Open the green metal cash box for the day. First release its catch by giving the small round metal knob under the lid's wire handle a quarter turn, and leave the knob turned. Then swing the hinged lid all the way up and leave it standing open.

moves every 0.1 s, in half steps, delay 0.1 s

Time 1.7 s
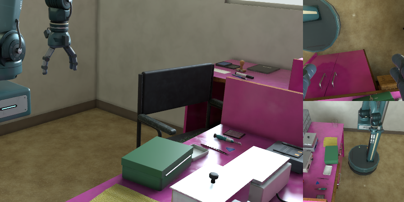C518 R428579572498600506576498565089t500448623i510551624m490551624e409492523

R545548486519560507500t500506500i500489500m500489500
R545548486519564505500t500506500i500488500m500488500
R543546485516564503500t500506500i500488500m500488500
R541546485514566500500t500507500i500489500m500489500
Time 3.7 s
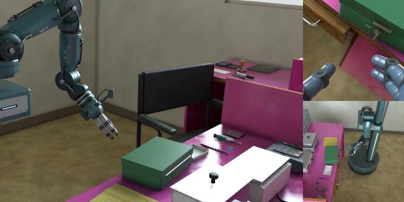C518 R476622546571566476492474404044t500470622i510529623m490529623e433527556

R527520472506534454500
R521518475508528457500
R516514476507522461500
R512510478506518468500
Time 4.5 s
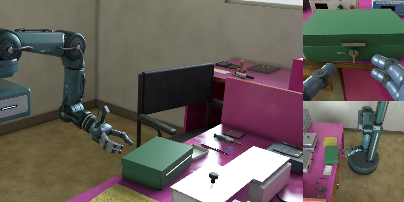C518 R484628536583526450449499414045t500470622i510529623m490529623e435555560

hold
R498500498502500500500
hold
hold
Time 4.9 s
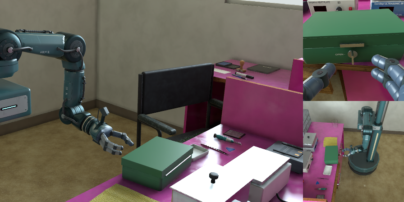C518 R485628536583526450448500414045t500470622i510529623m490529623e435556560

R500498498
hold
hold
R501498496
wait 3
R503504496498500498500t500505500i500495500m500495500
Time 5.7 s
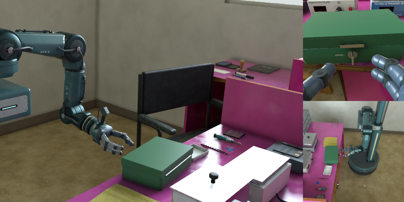C518 R485628535583526450448500414045t500470622i510529623m490529623e435555560

R507510493499500496500
R514516488497500495500t500505500
R521520487497500495500t500505500i500495500m500495500
R523520486497500495500t500505500i500495500m500495500
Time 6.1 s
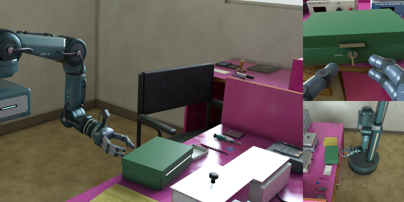C518 R487630534583523450448500414036t500474622i510525623m490525623e436559559

R523516484499500496500t500505500
R521510485499500496500t500505500i500495500m500495500
R519506487t500505500i500496500m500496500
R514504490t500505500i500496500m500496500
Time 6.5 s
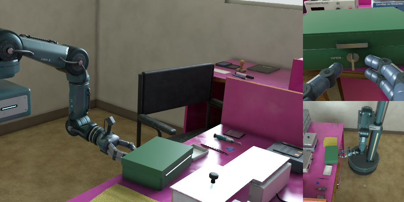C518 R492634531584519449448500415024t500481622i510519623m490519623e439566554

R507502493t500505500i500496500m500496500
R503498496t500505500i500496500m500496500
Rt500505500i500496500m500496500
Rt500505500i500496500m500496500
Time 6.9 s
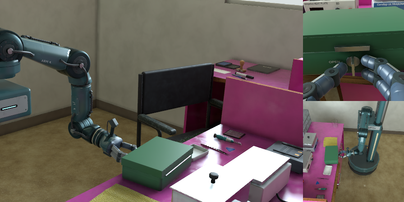C518 R494634530584519449448500415014t500487622i510515623m490515623e440566553

Rt500505500i500496500m500496500
Rt500505500i500496500m500496500
R498500498498498500500t500505500i500496500m500495500
R498500498491498505500t500503500i500495500
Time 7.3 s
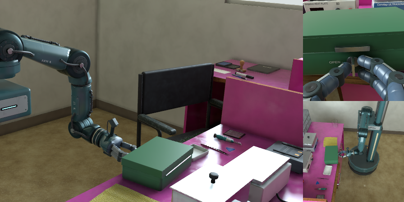C518 R494634531584519449448500415004t500492623i510511623m490510623e440566553

R499498496479496513500t500500499i500495500m500495500
R499498496464492522500t500500499i500495500m500495500
R499498496450488530500i500501500m500495500
R501498496444486539500t500513494i500492496m500494496
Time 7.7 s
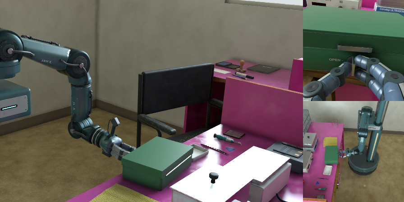C518 R494634530584519449452482414001t500491623i510508624m490506623e440566553

R501498496445484545500t500524487i500484491m500488492
R501496496449482550500t500530481i500476487m500483489
R501494496452480554500
R500494498455478557500t500527482
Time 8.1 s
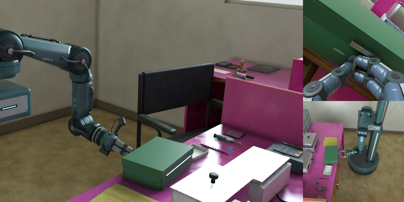C518 R494634530582528451480432429000t500494622i510507622m490503621e442559552

R500494498455474557500i500480489
R501494496454470555500t500527481
R501496496455470549500
R500498498457472539500
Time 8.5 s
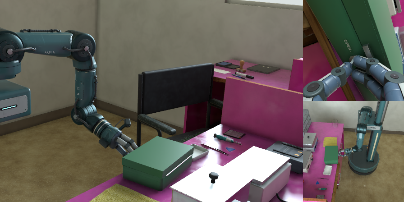C518 R494633530577544454524413457000t500492623i510506622m490503621e445550551

R500500498460474530500
R500500498470480521500
R500500498481486515500
R500500498492492509500
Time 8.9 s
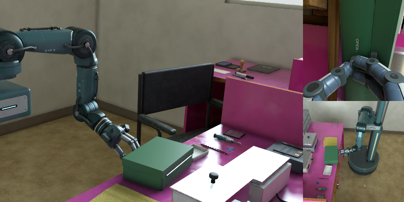C518 R494633530576546454544411485000t500492623i510506623m490504621e445550551

hold
hold
R500500498504500501500t500516491i500490495m500491496
R500498498506502499500t500499500i500500499m500499500
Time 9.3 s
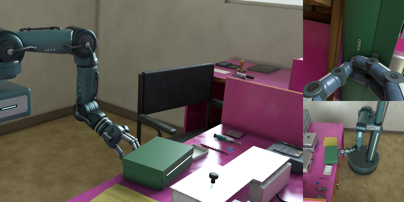C518 R494633530576546454547412489000t500492623i510507623m490504621e445549550

R498496500506502499500t500498500i500502500m500501500
R496496499506502499500t500498500i500503500m500503500
R494494501507504497500t500497499i500505500m500505500
R489492504509506494500t500493499i500509501m500509501
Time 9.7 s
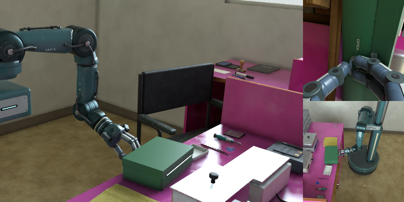C518 R493632530575547454545412484005t500488624i510509622m490506621e445548551

R482490509518510491500t500493499m500507502
R478488510525514486500t500496499i500505501m500506502
R480490509535520476500m500504501
R483492507542526467500t500501500m500503501
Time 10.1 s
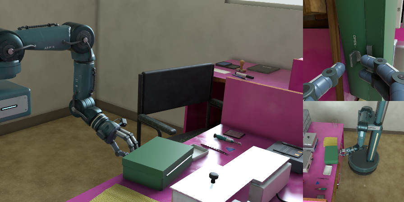C518 R490630532576547455535412468018t500482622i510515623m490513622e443546553

R487496506548532460500t500501500
R493498505553536454500
R497500504557538451500
R499502504560540446500
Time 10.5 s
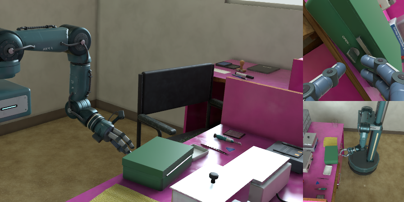C518 R488630534578539451490430429018t500483622i510516623m490515623e439550557

R499502504561540442500
R499500504559538439500
R501500504557534441500
R502500502554528445500
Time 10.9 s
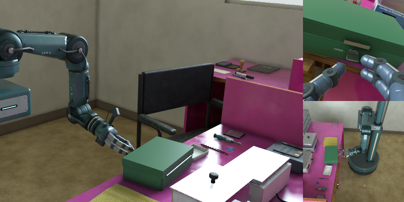C518 R488630535578527444447480417018t500483622i510516623m490515623e436558558

R502500500549522450500
R500500500543518455500
R500502500535512464500
R500502498527508474500
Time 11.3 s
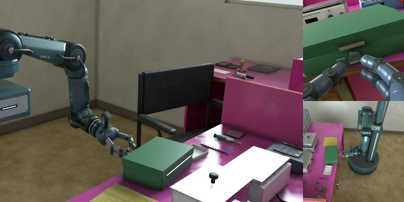C518 R488630536578520440437526427018t500483622i510516623m490515623e435563558

R501500496517504487500
hold
R498498498500500498500
hold
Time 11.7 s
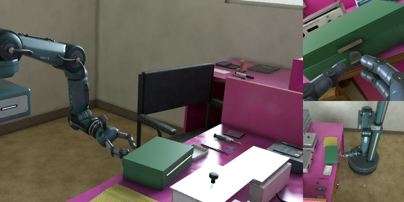C518 R488630536578519440438535430018t500483622i510516623m490515623e435563558

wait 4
R499500496
hold
hold
hold
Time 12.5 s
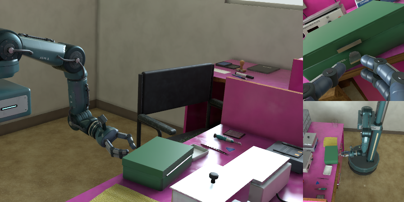C518 R488630535578518440438535430018t500483622i510516623m490515623e435564558

Rt500515497i500505500m500514501
Rm500515501
Rm500514500
Rm500512499
hold
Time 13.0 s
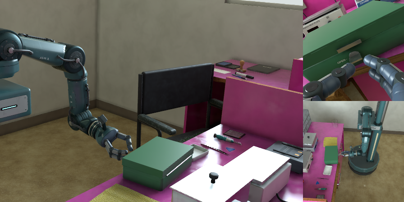C518 R488630535578518440438535430013t500497620i510520623m490529624e435564558

hold
hold
hold
hold
R505500495
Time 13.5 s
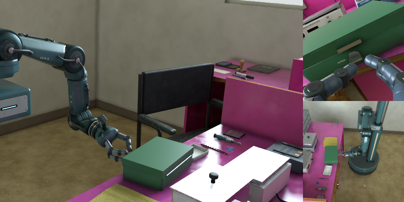C518 R488630535578518440438535430016t500498619i510521623m490536623e435564558

R512500492
R519502487502498502500
R521502485
R523500484
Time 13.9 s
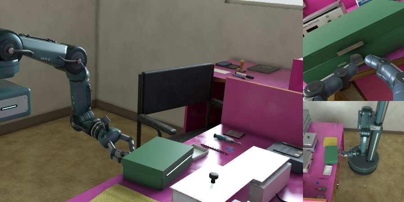C518 R491631534578519441438535430016t500498619i510521623m490536623e436564557

R521500485
R514500488
R510498492
R505502495496500501500
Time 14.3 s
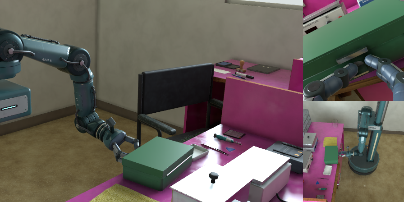C518 R495631531578520441438535430016t500498619i510521623m490536623e440564553

R500506498491498505500
R498504498484498509500
R498502498475496514500
R499502496470496519500t500501499
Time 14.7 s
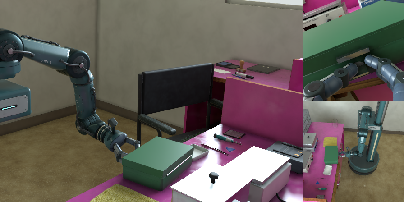C518 R496632531578517440438522425016t500498620i510520623m490536623e439567553

R497502495468496521500
R497502495466496520500
R497502493466496518500t500502499i500500499
R497502493466496518500t500504500
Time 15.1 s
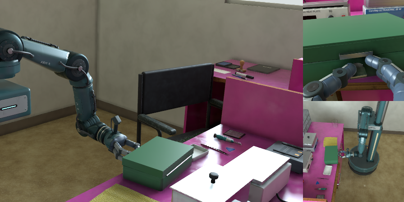C518 R495632531578514439438498421018t500496620i510521623m490536623e439569553

R499502494466496518500t500505500
R499502494471498515500t500506499i500498499
R497502493478498512500i500498500
hold
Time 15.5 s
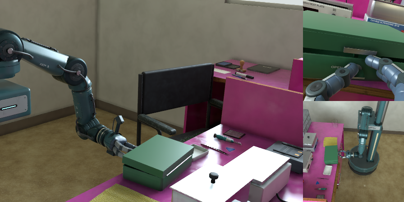C518 R495632531578508438442471423014t500500620i510520622m490536623e437572552

R499502494495500503500
hold
R499502494500500502500
hold
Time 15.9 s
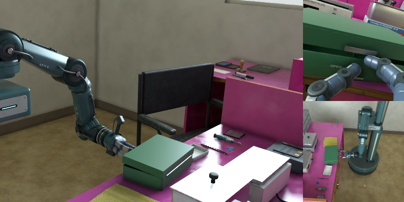C518 R495632531578508438443469424011t500502619i510519622m490536623e437573552

hold
R500496500511488508500i500501501
R499488506520478514500i500501500
R499480504519484507500t500499500m500501500
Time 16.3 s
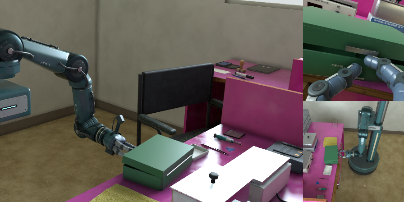C518 R495631532582517446451472417011t500502619i510520623m490536623e440565553

R502476498513496498500t500497500i500502500m500503500
R507472497510502492500t500496500i500504500m500504500
R509466497510506488500t500495501i500505500m500505500
R511464496513508486500t500482502i500510500m500506500
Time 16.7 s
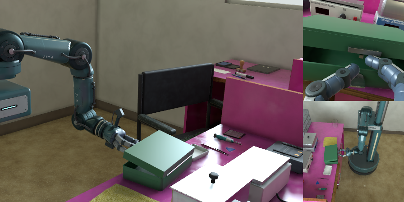C518 R497625532583518447450482415018t500499619i510522622m490539623e441558553

R512462492513508486500t500477503i500511501m500502500
R514462490513506484500t500480502i500511501m500499500
R516462491511506484500i500509501m500495500
R516462489509504485500m500494500
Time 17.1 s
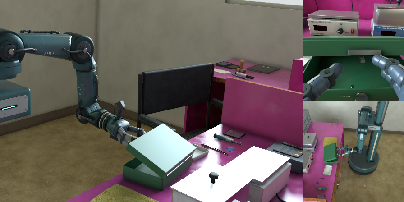C518 R500617531582513445445496417045t500477622i510532623m490540623e443553552

R519462487506502487500t500498500m500493500
R519466487502502488500m500493500
R521470485498500489500t500499500i500501500m500493500
R521472485495498491500i500499500m500492500
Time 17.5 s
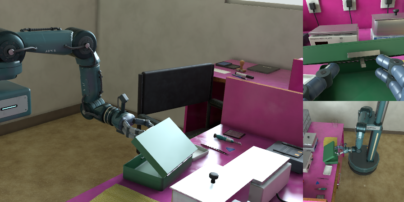C518 R504610529582507444444503418044t500475622i510535623m490532623e445550550

R521476483492500490500i500498500m500493500
R521480483490504488500i500497500
R521482487488508490500i500497500m500497500
R518478491469510503500i500497500
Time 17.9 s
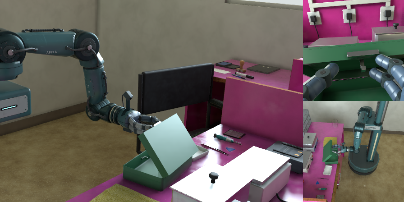C518 R509605526581497441441501419041t500474622i510533623m490526623e448552547

R513474494450514520500i500497500
R511474498439512536500t500502500i500497500m500498500
R513472498437506548500t500507499i500495500m500494499
R519474495441494557500t500508498i500495499m500494498
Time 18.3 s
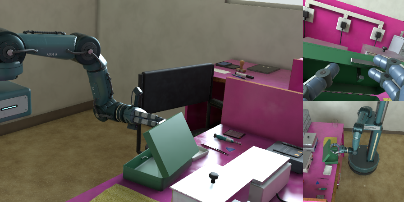C518 R512599525578490438441454433036t500476622i510530623m490524623e449552546

R526476492446486562500t500498500i500495500m500501500
R530478489453484561500t500494501
R532478489458484555500t500493501
R532482489461486546500t500495501i500499500
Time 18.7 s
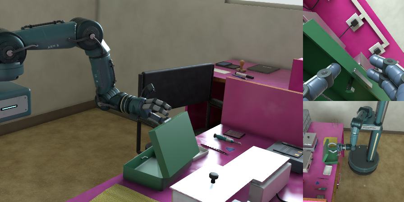C518 R518596524585504447473417450035t500475622i510526623m490523623e451542542

R532486491465488538500
R528490491472490530500t500499500
R522494492482492521500t500501500
R511498494490496512500t500502500
